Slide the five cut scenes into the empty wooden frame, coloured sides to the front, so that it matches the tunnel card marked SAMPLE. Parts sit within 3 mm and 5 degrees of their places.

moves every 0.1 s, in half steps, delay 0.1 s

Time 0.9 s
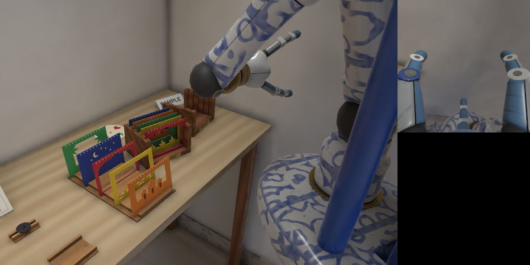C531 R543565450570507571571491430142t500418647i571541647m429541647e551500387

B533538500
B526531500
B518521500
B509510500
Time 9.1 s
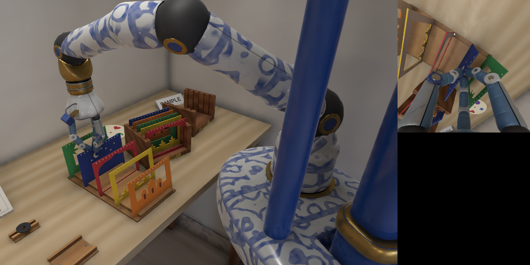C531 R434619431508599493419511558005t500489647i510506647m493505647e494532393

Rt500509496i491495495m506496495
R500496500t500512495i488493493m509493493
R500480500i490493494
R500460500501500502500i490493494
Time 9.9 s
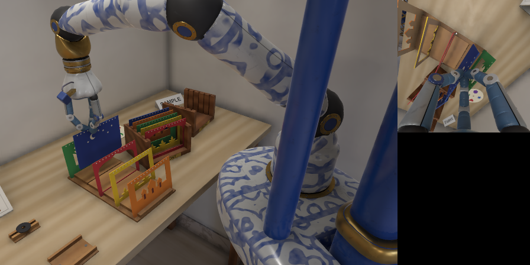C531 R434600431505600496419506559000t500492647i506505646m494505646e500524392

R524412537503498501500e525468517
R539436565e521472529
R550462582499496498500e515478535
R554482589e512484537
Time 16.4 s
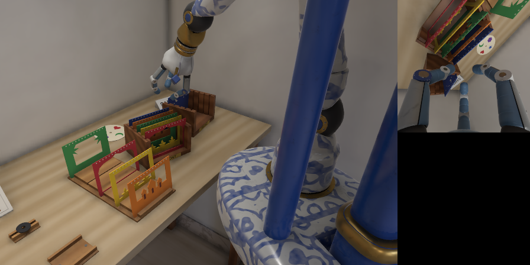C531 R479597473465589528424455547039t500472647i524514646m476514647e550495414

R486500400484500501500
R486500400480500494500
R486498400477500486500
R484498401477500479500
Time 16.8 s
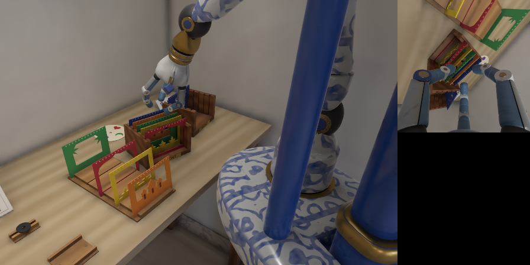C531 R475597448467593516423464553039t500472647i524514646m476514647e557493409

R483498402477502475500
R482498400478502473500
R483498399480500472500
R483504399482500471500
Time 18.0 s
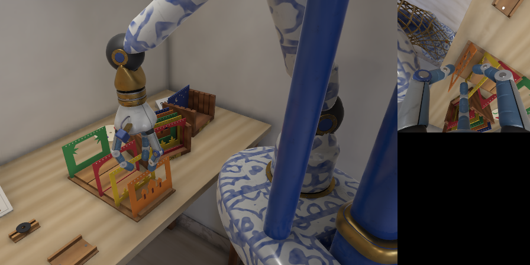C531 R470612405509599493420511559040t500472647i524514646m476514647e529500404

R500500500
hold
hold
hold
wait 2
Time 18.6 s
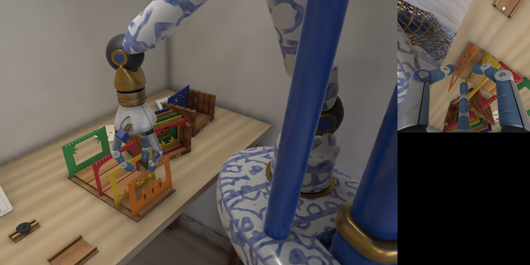C531 R470612405509599493420511559040t500472647i524514646m476514647e529500404

R501514502t500503500i499499501m502498500
R503528501t500506500i497498501m504497500
R502532499i496498500m504497500
R503528498t500506500i495497500m504497500
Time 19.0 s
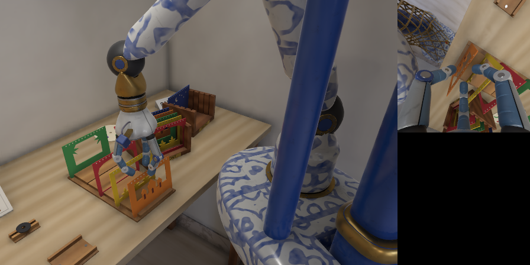C531 R470617404509599493420511559032t500477647i522512647m479512647e526502404

R503516501t500506500i495497500m504497500
Rt500506500i495497500m505498500
Rt500506500i495497500m505498500
Rt500506500i495497500m505498500
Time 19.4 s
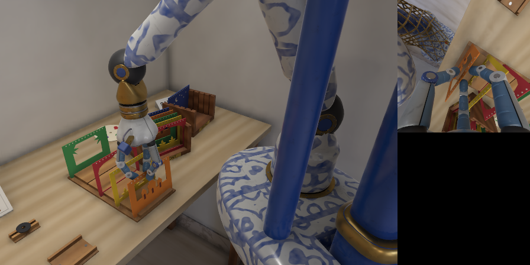C531 R470620405509599493420511559019t500485647i516509647m484509647e525502404

Rt500506500i495497500m505497500
Rt500506500i495497500m505497500
Rt500506500i495497500m505497500
Rt500502499i494497499m505497499
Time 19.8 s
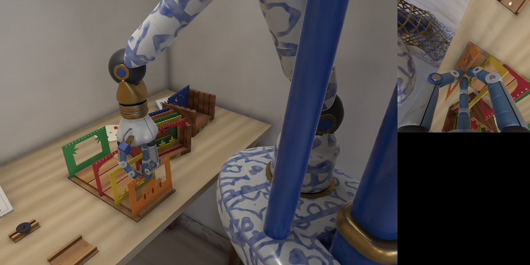C531 R470619405509599493420511559007t500491648i511507648m490507647e525502404

Rt500500499i494496499m500499499
Rt500503499i497497499m502498499
Rt500508497i496496497m505496497
Rt500511495i493494495m509494495
Rt500512494i490492493m510492494
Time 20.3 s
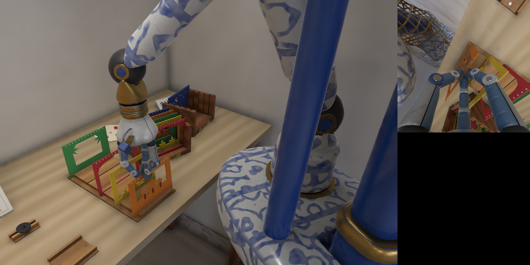C531 R471619405509599493420511559002t500492647i507506647m492506646e525502404

Ri490492493m510493494
R500496500
R500480500t500510495
R500460500501500502500
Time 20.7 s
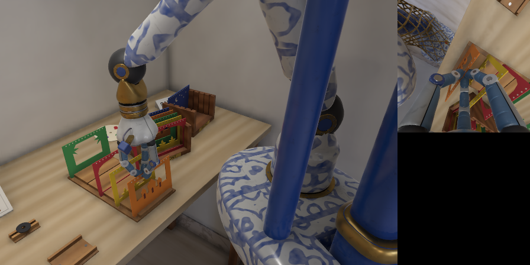C531 R470618404509599493420511559000t500492647i506505647m494506646e527502404

R500434500504500502500
R500414500507500503500
R502404503508500505500
R504400514507500503500m508492494
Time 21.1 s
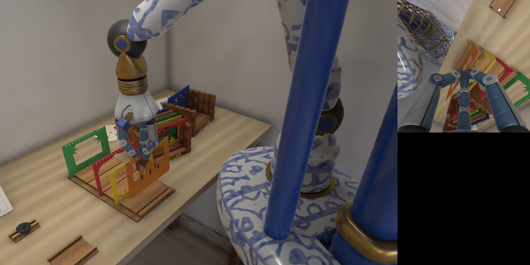C531 R471600405505600497419506559000t500492647i506505647m494506646e538497404

R507414545
R511434573500498500500
R516460592500496500500
R518482602501496497500
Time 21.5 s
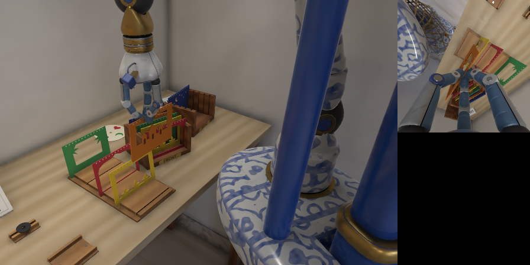C531 R473585419504600498419504558000t500492647i506505646m494505646e546495407

R517494605501496497500
R517500605500496500500
R520500606500496500500
R519500604502496499500
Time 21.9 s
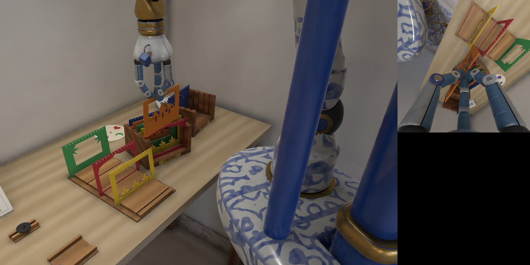C531 R477584443504600497417505555000t500492647i506505646m494505646e544496411

R517500605502494499500
R518500607
R518500607501496502500e468514528
R519500604501494502500
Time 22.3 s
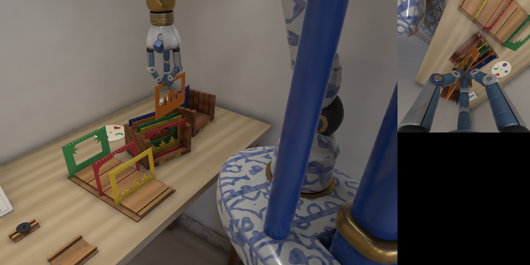C531 R481584467505600497415505552000t500492647i506505646m494505646e537498418

R519500604
R518500607502496499500t500511494i492491494m507492495
R517500605
R517502605501496502500
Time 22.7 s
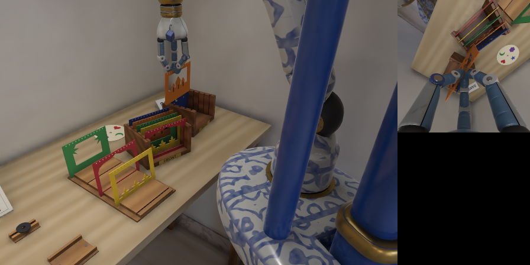C531 R484584488505600497413506549000t500492647i506505646m494505646e531502425

R517508601
R516514592503498501500
R511522562503498501500
R505528530
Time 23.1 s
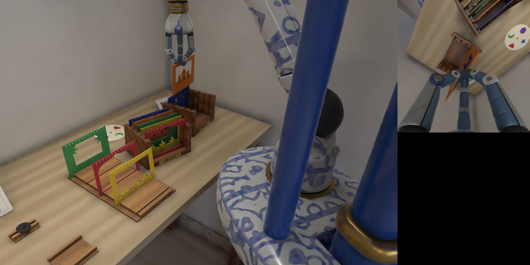C531 R488587510505600497412505547000t500492647i506505646m494505646e525511441

R501518509
R499506503
hold
hold
hold
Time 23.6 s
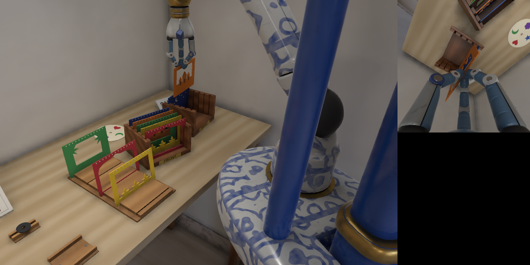C531 R488590511504600498412505547000t500492647i506505646m494505646e524512442

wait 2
R500510500
R502522499501502497500
R502526499
R500526500
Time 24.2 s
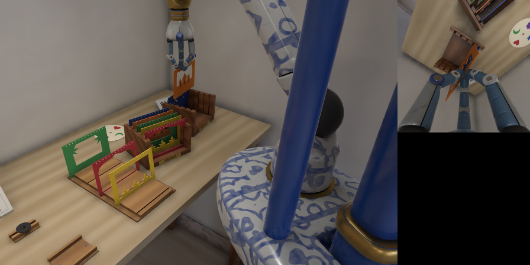C531 R488593511506600498412506548000t500492647i506505646m494505646e523513443

R500528500500502500500
R500532500t501511494m506491495
R499544498502500503500
R501556497504500507500e493502497
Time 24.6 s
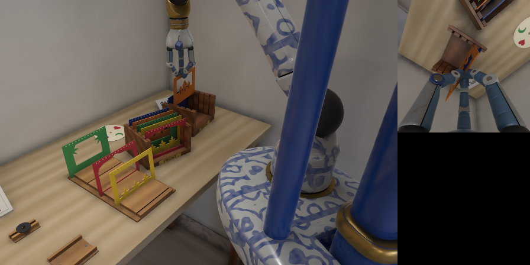C531 R488600511505600499413505549000t500492647i506505646m494505646e522514444

R502562499508500512500
R502560499511500517500
R503544498509500513500
R502528499504500507500
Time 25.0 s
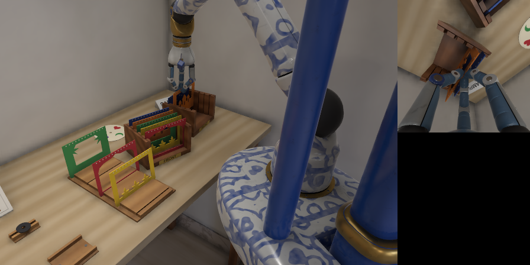C531 R488614511496600504413495549000t500492647i506505646m494505646e523514443

R500514500
hold
hold
hold
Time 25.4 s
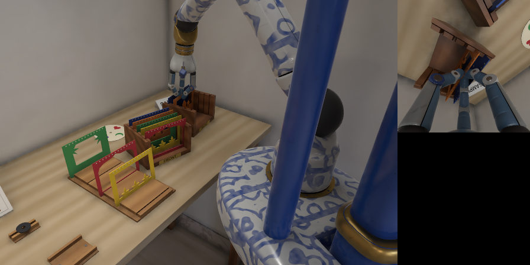C531 R489616511495600505413493549000t500492647i506505646m494505646e523514444

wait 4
Rt501512494m505492496
R498500501
hold
hold
hold
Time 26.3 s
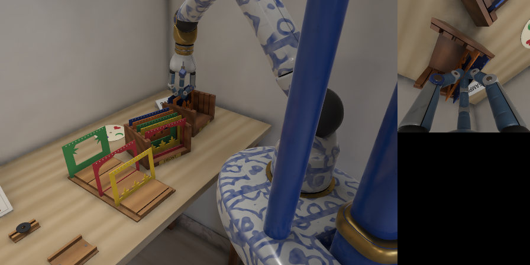C531 R488616511495600505413493549000t500492647i506505646m493505646e523514444

R500498500503500505500t500506497i496496497m503496498
R502494499504500510500t500499500i499500500m501500500
R502478499i501500500m499500500
R499460498502500503500t500499500i501500500m498500500
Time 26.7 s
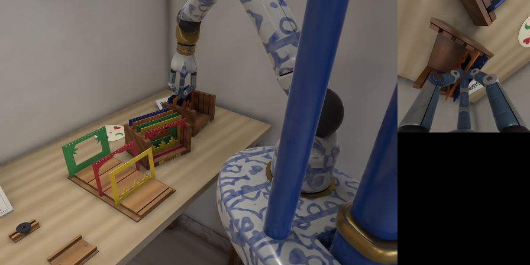C531 R488614511491599507413488549003t500490648i507506647m493506647e525512443

R493436493507500503500t500499499i502501499m498501499
R486422483512502507500t500498499i503501499m497501499
R465436460516506514500t500491499i508504500m492504500
R444462438518506517500t500486500i512506501m487506501
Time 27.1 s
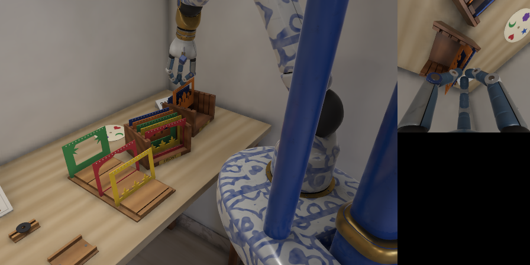C531 R484600507484598515416479549011t500486647i511507646m489508646e531504433

R435482428518504521500t500485500i514507501m486507501
R433494424516502525500t500491500i510505500m491504501
R432500423514502526500
R431502425510502527500
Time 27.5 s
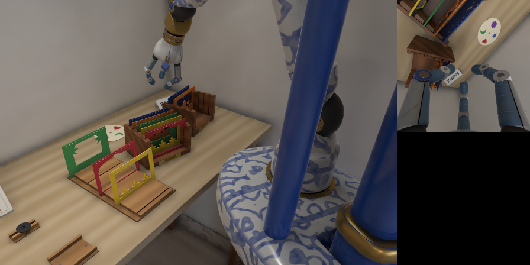C531 R471597493470591527421460547038t500472647i523514647m477513647e535500424

R431500425503500524500
R431500425497500518500
R429500426490500511500
R428498427485500502500e467510481
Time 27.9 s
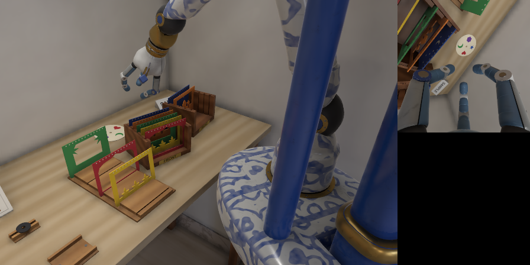C531 R455597476457585529429448548040t500472647i524514647m476513647e536498417

R429498429478500488500e448520481
R427498430473500477500
R425498431473500469500
R424500430475500464500
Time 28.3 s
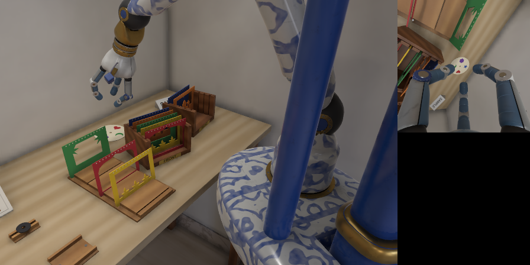C531 R437597457471595511423469556040t500472647i524514647m476513647e521505413

R424506430477500460500
R428518435480500461500
R446544452483500466500
R467566471487500473500
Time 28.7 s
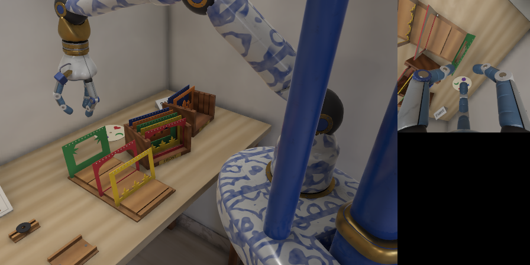C531 R423602442500600497419502559040t500472647i524514647m476513647e498525415

R484562486492500484500
R496546498496500493500
R501522502
R498506501500500500500
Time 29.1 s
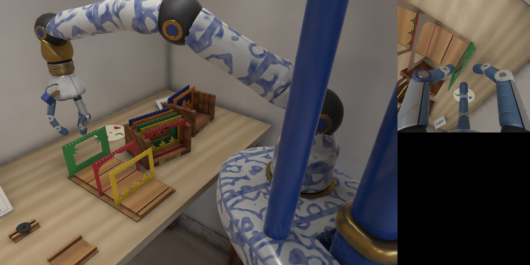C531 R421612440508599493420511559040t500472647i524514647m476513647e492535418

R500500500
hold
hold
hold
hold
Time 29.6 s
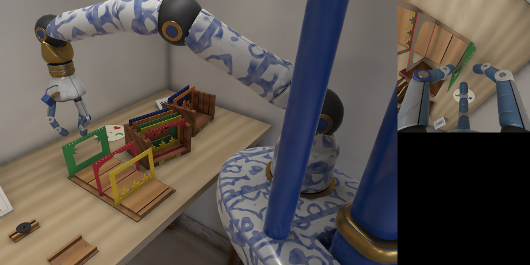C531 R421612440508599493420511559040t500472647i524514647m476513647e491535418

R502514499t500506500i496497500m505497500
R503528498
R502530496t500506500i496497500m505497500
R502526496t500506500i496498500m505497500
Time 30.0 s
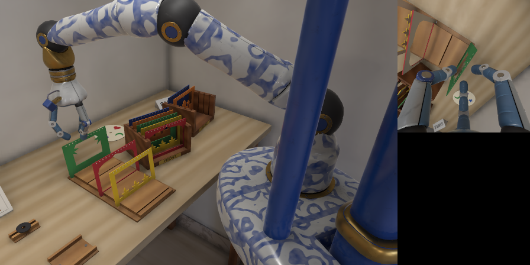C531 R421617440508599493420511559030t500478647i521512647m481511647e491536417

R503516498t500506500i495498500m505497500
Rt500506500i495498500m505497500
Rt500506500i495497500m506497500
Rt500506500i496497500m506497500
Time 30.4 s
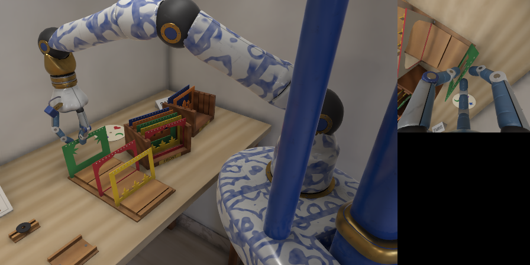C531 R422619440508599493420511559016t500485647i515509647m486508647e491536417

Rt500506500i495497500m506497500
Rt500506500i495497500m506497499
Rt500506500i495497500m506496499
Rt500500499i495497500m505496499
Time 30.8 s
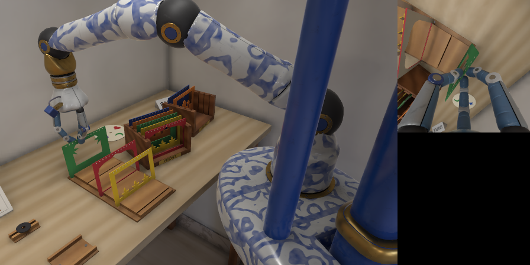C531 R422619440508599493420511559005t500491648i510506647m492506648e491536417

Rt500504498i497498498m504496498
Rt500508496i494496496m507494495
Rt500512494i492494494m509493493
R500500500i492494494m510492492
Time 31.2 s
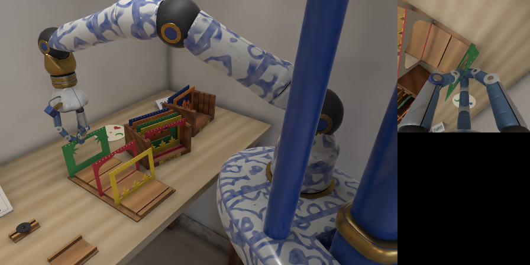C531 R422619440508599493420511559001t500492647i508505646m495505647e491536417

Rm509492493
hold
R500496500i493493495
R500482500
R501464502m508491494
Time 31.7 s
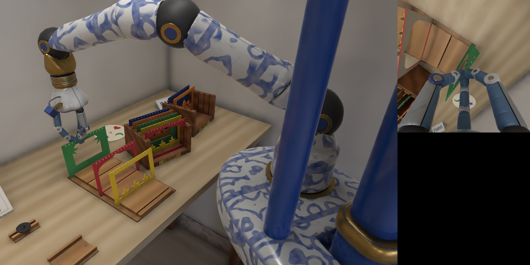C531 R422619440508599493420511559000t500492647i508505646m495505646e491536417

R501440502502500503500
R500420500505500504500
R503408501508500505500
R508404505507500503500e520468487
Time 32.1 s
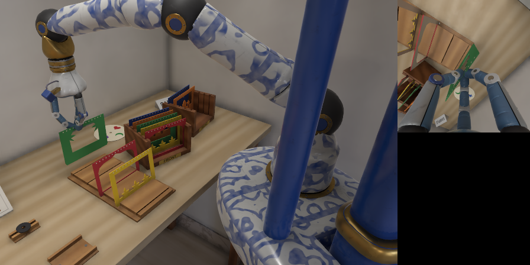C531 R422607440506600495420508559000t500492647i508505646m495505646e494531416

R525412520503498501500e524468497
R542426540i494493496m507490494
R558452558500498500500
R568474566500496500500
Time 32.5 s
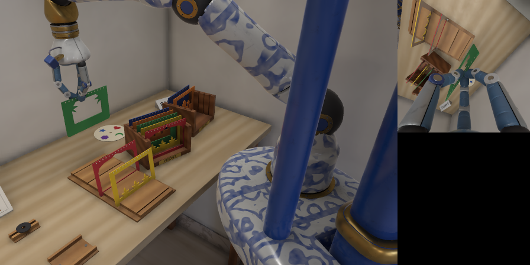C531 R429586447504600498419504558000t500492647i508505646m495505646e503520417

R573490567499496498500
R576496570499496498500
R573498570500496500500
R573498570502494499500
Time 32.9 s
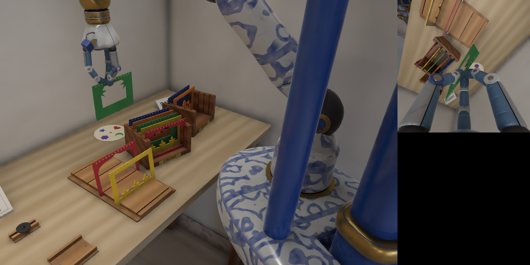C531 R445584462504600498417504555000t500492647i508505646m495505646e512512421

R573500570
R573500570499496498500
R573500570500496500500
R573498570500496500500e523492518
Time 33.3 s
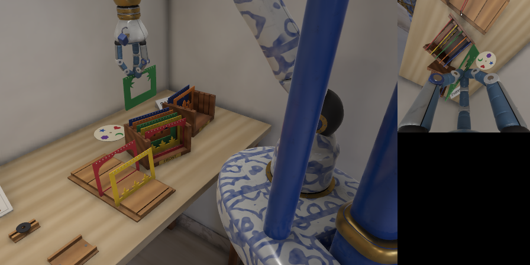C531 R461584478504600498415505552000t500492647i508505646m495505646e520508427

R573498567499494498500t500511494i495493496m506490494
R572500568
R573500570502496499500
R573500570
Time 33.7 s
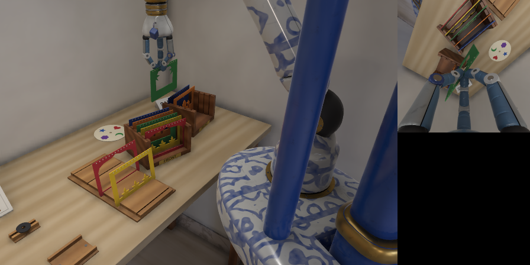C531 R477584494504600498413505550000t500492647i508505646m495504646e524508432

R568506566500498500500
R561514558500496500500
R542522540
R521526518i496493497m505490495
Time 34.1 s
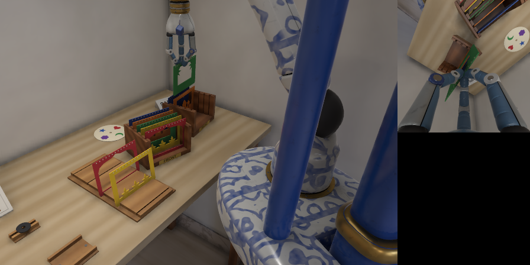C531 R491586507504600498412505547000t500492647i508505646m495504646e527509439

R507518507
hold
hold
hold
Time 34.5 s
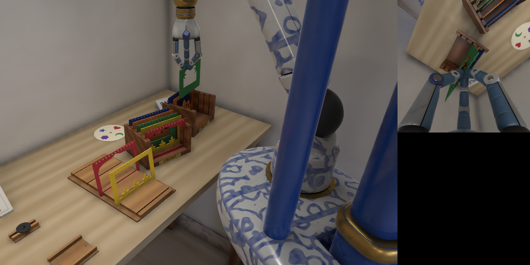C531 R493590509504600498412505547000t500492647i508505646m495504646e527510439

hold
hold
hold
R501510497
R502522499498502501500
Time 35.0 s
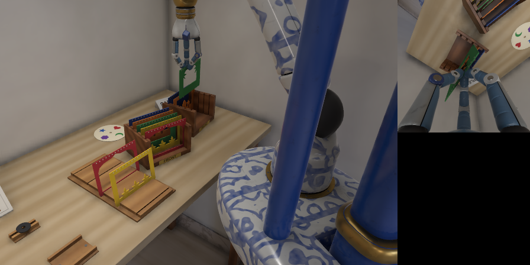C531 R493591509505600498412505547000t500491647i508505646m495504646e527510439

R500526500
R500526500
R502528499499500498500
R502532499500500500500
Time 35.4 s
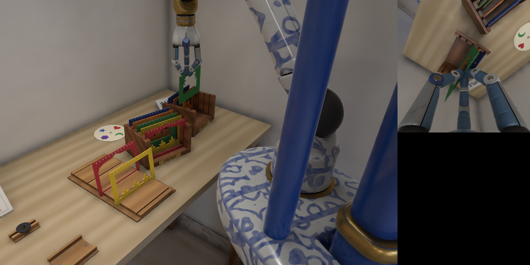C531 R493597509505600497412505548000t500491647i508505646m495504646e526511441

R500544500502500503500
R502556499504500507500t500510495i491495494m510493493e491504501
R502562499506500513500
R501560497508500516500
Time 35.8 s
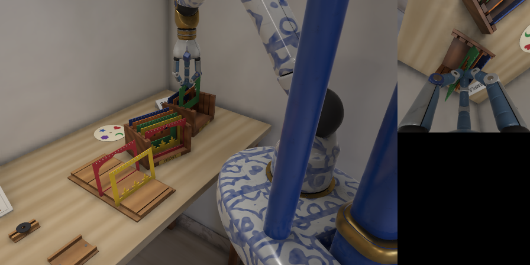C531 R493609509499600500412500548000t500492647i507505645m495505646e524512442

R503546498508500512500
R502528499504500507500
R500514500
hold
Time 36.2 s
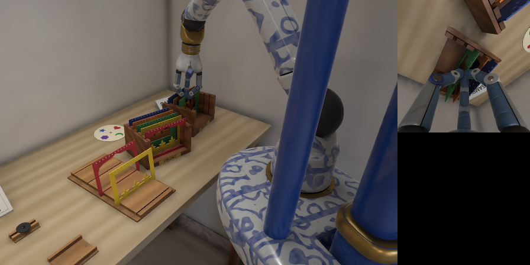C531 R493616509493600503413493548000t500492647i507505645m495505646e525512443

hold
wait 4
R499498498503500505500t500507496i494495496m507494495
R501494497505500508500t500497498i503501499m497500498
R502476499t500485500i513506501m485507500
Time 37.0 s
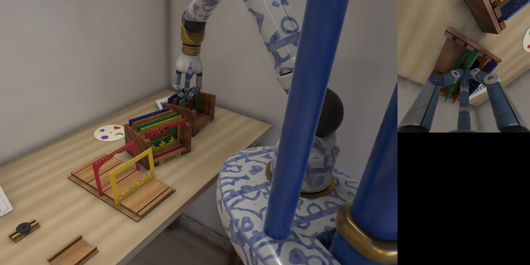C531 R493616509491600504413490548001t500491647i507505645m495505646e527510442

R499458498501502502500t500483500i517508502m482509501
R496436490507504503500t500485501i514507502m484508502
R491422475513504509500m492504501
R482438442517504513500t500497500
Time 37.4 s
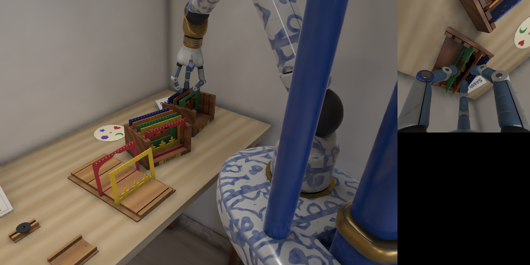C531 R493607508489599508414486549034t500475647i522512647m479513647e530507437

R471462417520504516500
R465482404519504519500
R464496399516504521500
R464500399510504520500
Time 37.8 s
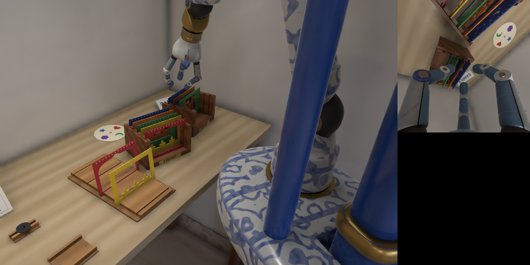C531 R486597489475594524419466548040t500472647i524514647m476514647e546496418

R465500401505502518500
R467500403497500514500
R464500402489500509500
R462500403483500504500
